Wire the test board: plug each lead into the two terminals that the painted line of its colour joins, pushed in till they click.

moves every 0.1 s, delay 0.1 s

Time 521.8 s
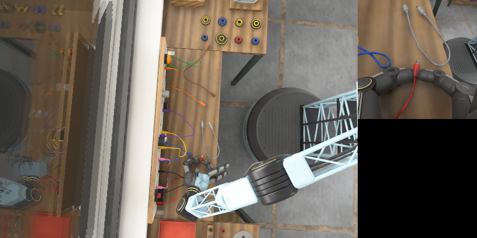C585 R533867230524568569597490476006t500482657i530625657m500511661r470625657e574728222

Rt500517490i500492506m500473479r500493506
R502501499i500492506m500474480r500492506
R502494499t500518490i500492506m500472480r500492506
R502486500i500492505r500492506
R500481500t500517490i500492505m500474482r500492505
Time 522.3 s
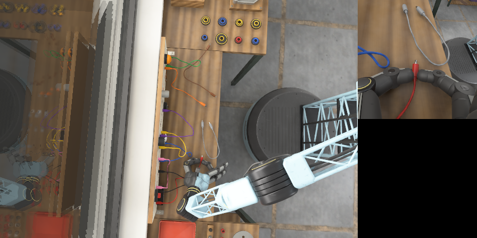C585 R533867230525568569597489476005t500482657i530615664m500510659r470615664e574727222

R500482500t500514492i500492505m500478486r500492505
R500489500t500511494i500492505m500483489r500492505
Rt500509495i500492505m500487491r500492505
Ri500492504r500492505
Ri500491504r500493504
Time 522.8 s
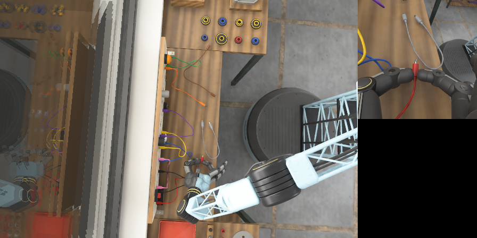C585 R533860230525568569597489476004t500482658i530603672m500509660r470604672e573720223

hold
R502499498501495500500
R503498496501489500500
R505497495501484500500m500485491e509485479
R506497495501481500500m500487492
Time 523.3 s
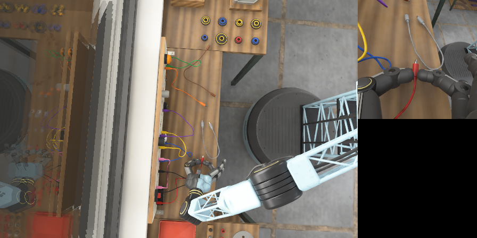C585 R534859229520567571598489483004t500482658i530595676m500509660r470597676e574719220

R507497494502480499500t500510494m500485491r500500499
R506496494502481500500i500499501m500486491
R505497494501481500500t500509495m500487492r500499500
R505496494501480500500r500498501
R506497494502480500500
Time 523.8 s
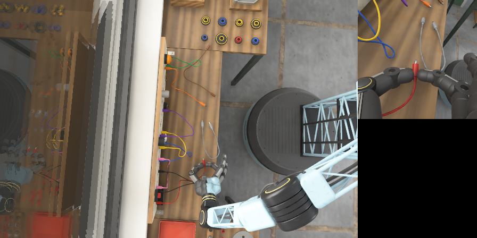C585 R536858227494566575598488518004t500482658i530594676m500509660r470597675e581710209

R506496493502481500500t500510494m500485491
R504497490501481500500t500509494m500486491e520487474
R503497486501481501500t500509495m500487492e522488473
R502496482501481501500t500510494i500501500m500485491
R501497480501481501500t500512493m500483489
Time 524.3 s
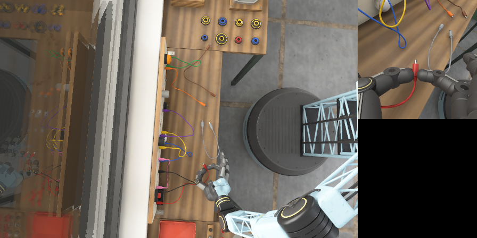C585 R538856222467564570585488551004t500482658i530594677m500509660r470595676e590703196

R500497479501480500500t500509495i500499500m500487492r500499500
R500497479501480500500t500510494i500499500m500485491
R500497479500481501500t500512493m500483489
R499497478500481501500t500511493
R496493474500480501500t500509495m500487492
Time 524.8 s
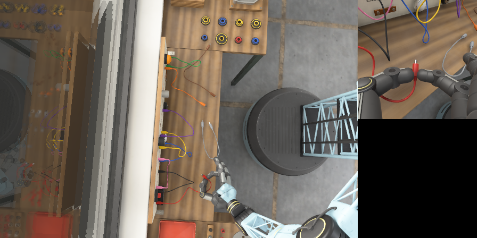C585 R538855211446562557565487575004t500482658i530593677m500509660r470593677e601700185

R491490469500481500500e521491483
R484485464500483499500t500511493m500484490r500501500
R476479461500485498500t500513492i500501500m500481488
R468473466500488496500t500514491m500479486
R463469477499491495500t500516489m500476483
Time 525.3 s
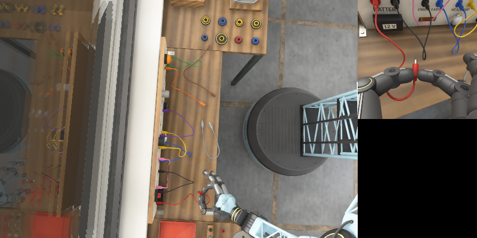C585 R531848192430563535534486593004t500482658i530594676m500509660r470594676e609694178

R458466491498495494500t500518488m500474480
R456465502498497494500t500519487m500472479
R454469508498499493500t500517489i500499500m500475482e479474531
R454474510498499493500t500514491i500497501m500479486r500498501e477481533
R454481511498500495500t500511493m500483490r500497501
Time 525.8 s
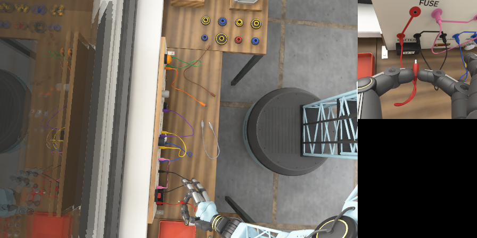C585 R509831187435571527524485596004t500482658i530594677m500510660r470595676e600679191

R456488511499501496500t500510494m500485491r500498501
R464495508499501497500t500509494i500501500m500487492
R473498505r500501499
R486499503
Ri500501499r500502499
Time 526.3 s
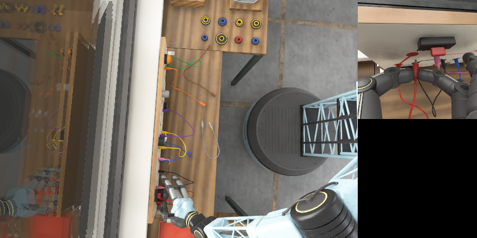C585 R489826192440576527524485596004t500482658i530593677m500510661r470592677e588679206

hold
hold
hold
R499499496499499500500
R498498494
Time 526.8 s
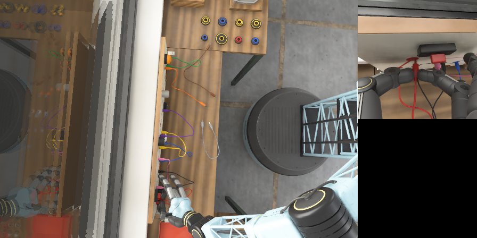C585 R488826192440575527524485596004t500482658i530594676m500510661r470595676e588680206

R497497495
R497498499500500502500
R498498500502498506500
R501500500503497509500
R502500500504496512500
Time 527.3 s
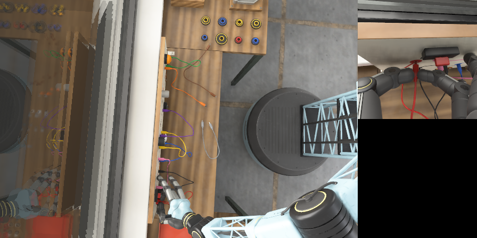C585 R486825190437573526522486596004t500482658i530594676m500510661r470594676e589680204

R502500501505496513500t500510494m500485491e524515465
R502500501505495514500t500511493m500482489
R502501500505495514500t500513491m500480486
R501501500505495515500t500515490m500477484
R501501501505495515500t500517489m500474481
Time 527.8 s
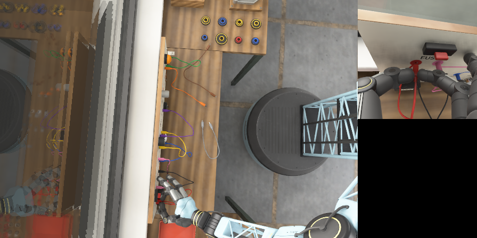C585 R487825190420555525518483597004t500482658i530594676m500510661r470594676e600688189

R501501501505495514500t500516489m500475482
R501500501505495514500t500513492i500496502m500480487r500496501
R500501501504494514500t500510494i500495502m500485491r500495502
R500501501504494515500t500508495i500497501m500487492r500497501
R500501501504495515500i500501500r500501500e511534488
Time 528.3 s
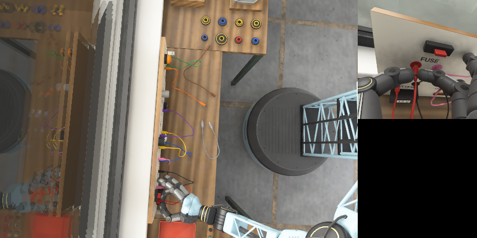C585 R487825190407531520513479597004t500483658i530592677m500510661r470592677e605701181

R500502501504495514500t500509494i500503499m500485491r500503499
R499502501504495514500t500511493i500503499m500482488
R499502501504495515500t500509494i500501500m500485491
R500502501504496513500t500511493m500482488
R500501501503497511500t500513492i500501500m500479486
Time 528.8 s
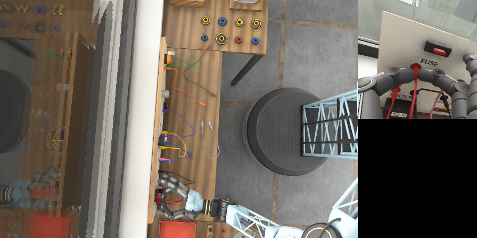C585 R487825191401506512510475596004t500483657i530593677m500510661r470593677e610719177

Rt500515491m500477484r500501499
R499500501500499503500t500514491r500501500
Rt500511493i500499500m500482488r500499500
Rt500513492m500479486r500499500
Rt500515491m500477484r500499500
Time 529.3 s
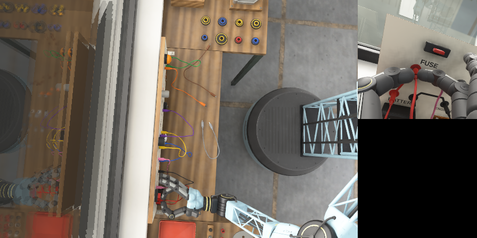C585 R487825191401495509510473596004t500483657i530594677m500510661r470594677e611727177

R497500501t500516489i500501499m500474481r500501500
R494500502t500518488m500472479r500502500
R491500502
R490500503
R491500503
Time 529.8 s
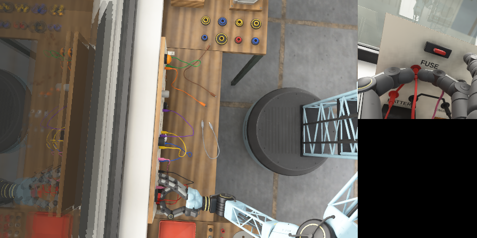C585 R486825191401495509510473596004t500483657i530594676m500510661r470595677e610727177

hold
hold
R497499500t500516490m500473481
R500498499t500508496m500487493
R501498499t500499500m500499500
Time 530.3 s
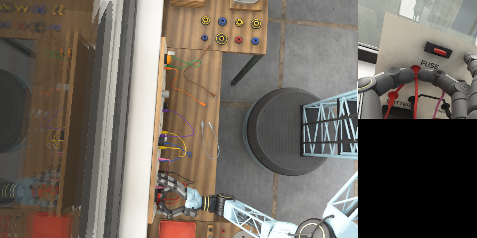C585 R486825191401495509510473596004t500483657i530594676m500510661r470595677e609727178

R502498499t500500499e504498497
R505497498499500498500t500499500m500501500e505492495
R510496498499501495500t500499500
R511496498499503489500t500498500m500503500
R509496499498505485500t500495500i500513494m500508499r500512493
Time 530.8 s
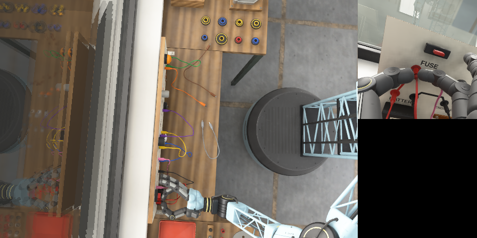C585 R488824190400500510509474596005t500482657i530594676m500511661r470595677e611724176

R507495499498505483500t500492500i500520489m500511499r500517491
R507496499498505482500t500492501i500520489m500510499r500521487
R508495498498505482500t500495501i500516489r500516489
R508495498498505482500t500499501i500512491r500513490e497458508
R507495498498505482500i500506495r500509493
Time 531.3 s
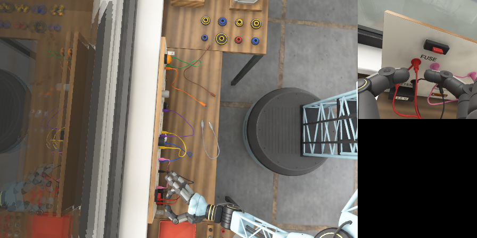C585 R493823189406530518510474596025t500474658i530618663m500522660r470617663e609701177

R507495498498505482500i500505496r500506495
R505496498498504485500t500501500i500504496
R504497499499503489500
R502498500500501493500i500503497
R501499499
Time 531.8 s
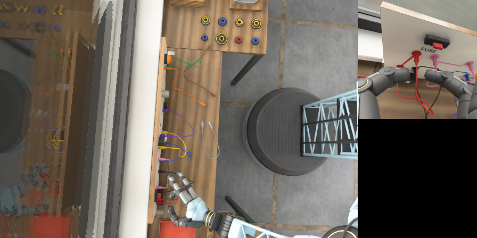C585 R496821189418553523510474596025t500475658i530621660m500523660r470624657e607684183

Ri500503497
Ri500503497
R502499501
R516495505500500501500i500503497
R530490512499500502500
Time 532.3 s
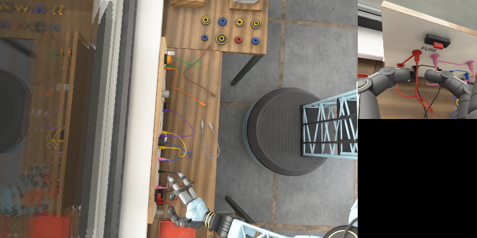C585 R496821188419554523509474596025t500475658i530620661m500523660r470624657e607683183

R537489525499499502500
R534491537500499502500i500503497e506480503
R522496539e499488506
R511500534501499501500i500503497e494496507
R505501531i500507494e491498509
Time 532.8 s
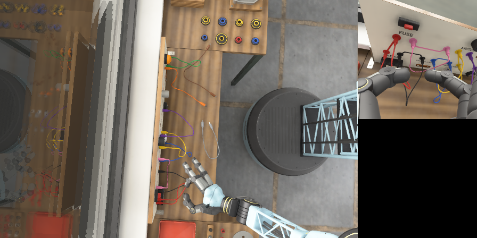C585 R512817204417552521508475596025t500475658i530618663m500523660r470624657e610673184

R504502531e489501510
R504501532500500501500e489500510
R505501531500499501500
R504501530
R504501531501499501500
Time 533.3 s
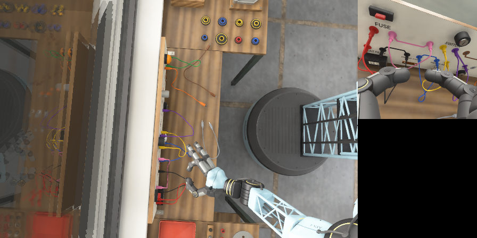C585 R514818220416550520507474596025t500475658i530625657m500523660r470624657e605673190

R504501532
R505501531e489503511
R505501531500500501500e489504511
R505501531500499501500e488505512
R504501532500499501500
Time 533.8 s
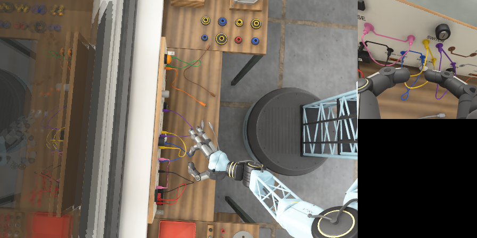C585 R517818236415549519506473596025t500475658i530625657m500523660r470624657e598674196

R504501531
R503501520
hold
hold
hold
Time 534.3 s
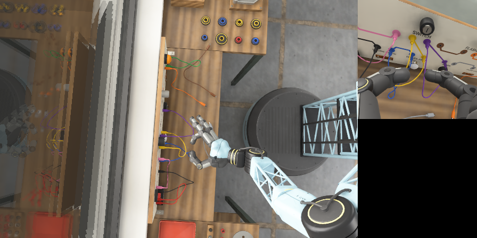C585 R518819247414548518506474596025t500475658i530625657m500523660r470624657e593675202

R496511500503501505500
R491523499506502509500
R488533496508503512500e493560487
R486534496509503513500e485561502
R483533501508503512500e486558506
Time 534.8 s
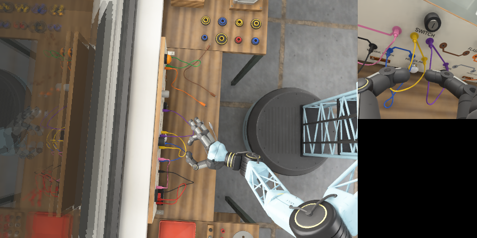C585 R514827245410538523511468594025t500475658i530625657m500523660r470624657e592691197

R479528502506502509500e494551501
R476521501503500505500
R475513501501500502500
R475510504
R478507503
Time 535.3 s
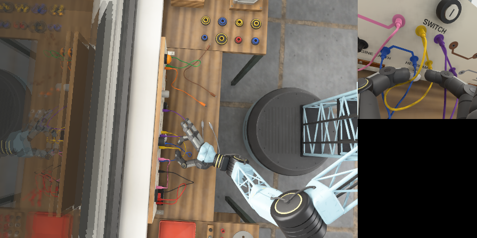C585 R502840246407523530519461590025t500475658i530625657m500523660r470624657e587713200

R487505501
hold
hold
hold
hold
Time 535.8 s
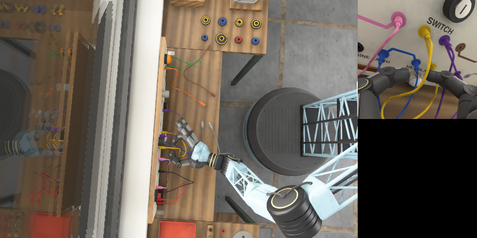C585 R497841247407523529519461590025t500475658i530625657m500523660r470624657e585715202

hold
R499501502
R496507508t500504500m500496500
R492513513t500505500m500495500
R488514513t500501500m500498500
R486512509t500504498i500498501m500493497r500498502
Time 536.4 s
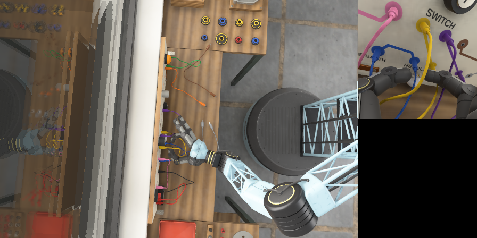C585 R495845250407523529519461590018t500478658i530625657m500519660r470624657e584718204

R491506504t500499500i500499500m500499500r500501500
R497502501t500500499i500500499m500498500
Rt500505498i500497503m500492497r500497502
Rt500501501i500502499m500501501r500499500
Rt500502500i500501500m500498500
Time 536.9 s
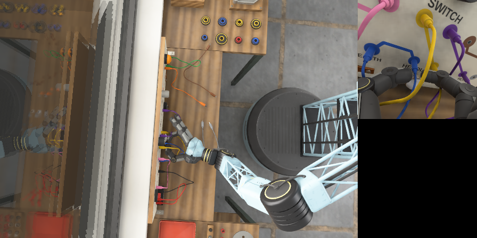C585 R491847252407523529519461590010t500480656i530623658m500513658r470621660e582722207

Rt500499502i500502498m500505503r500503497
Rm500504502r500503497
R499501500r500506495
R498501500500499500500t500503500m500498500
Rt500506500m500495500
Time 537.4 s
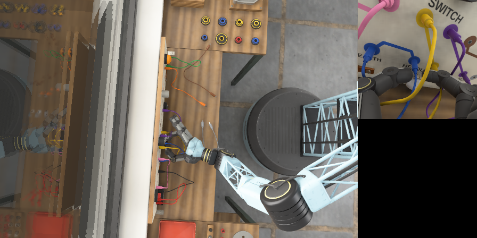C585 R491847252407523529519461590015t500480658i530625657m500518661r470620662e582722207

Rm500494500
Rt500500499m500495500
Rt500499499m500494499
Rm500494499
Rm500499500
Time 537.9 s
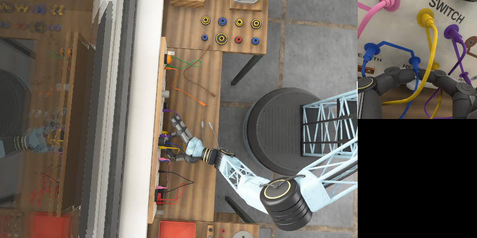C585 R491847252407523528518461590005t500482658i530625657m500511660r470624657e582722207

Rt500508496i500496503m500489493r500498502
Rt500516491i500493506m500479485r500495505
Rt500520488i500493506m500472479r500491508
R499499501t500520488i500492506r500491507
R496498502t500520487i500492506r500492506
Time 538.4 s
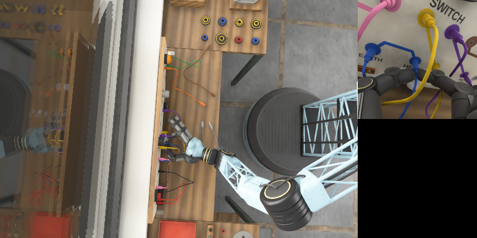C585 R491848251407523528518461590002t500483658i530618662m500508660r470618663e582722207

R492497503t500521487i500492506m500472479r500492506
R488496504i500492505r500492505e498499503
R486497505i500492505r500492505e498501503
R487497504i500492505r500495503
Ri500492505m500472481r500494503
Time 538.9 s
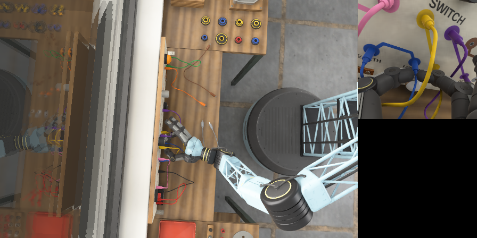C585 R490847252407524528517461591003t500482659i530606670m500508658r470606671e582722207

Ri500492504
hold
R489497503m500473482r500497501
R494498502500500500500t500516490i500507496m500482489r500506497
R499500501t500506496i500520488m500497498r500516490
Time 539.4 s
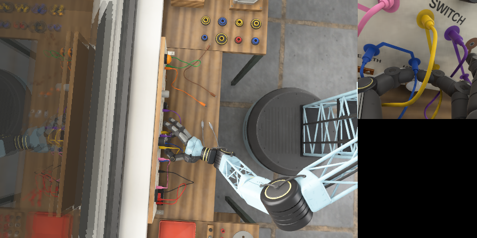C585 R490847252407524527517461591003t500482660i530597675m500508658r470600674e582722207

R500500501500500500500t500499498i500521487m500508502r500523484
R502499500t500503498i500516489m500506502r500518486
R509495497t500500498i500511491m500509502r500511491
R514490492500501501500t500496499i500507494m500508501
R515486487500502501500t500491499m500510501
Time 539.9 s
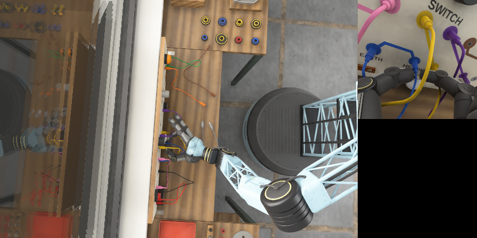C585 R493846251407524527516461591010t500482658i530622659m500515660r470624658e582720207

R512486486500502501500t500491500m500508500
R507492492
R502497498500501500500
hold
hold
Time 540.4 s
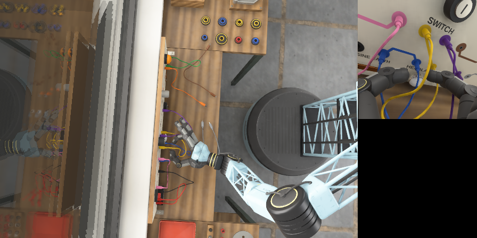C585 R497842247407523529519461590028t500474657i530624657m500524660r470625657e585715203

R500500500
R503498499t500502500m500498500e502500497
R514494498500499500500t500503500i500499501m500497499r500498501e506494491
R525489496t500501500i500501500m500499500r500500501
R531486497499498499500t500501500m500499500
R533485500498497498500
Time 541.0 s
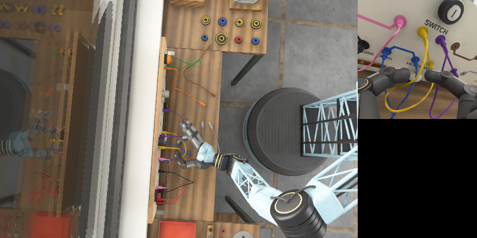C585 R504839245407524528517461591024t500475657i530625657m500523660r470624657e587712200

R536483509497493495500
R539482517495489492500e498471506
R540481524494487490500e494471513
R539481526494487489500e491473519
R537483525494486489500e488478524
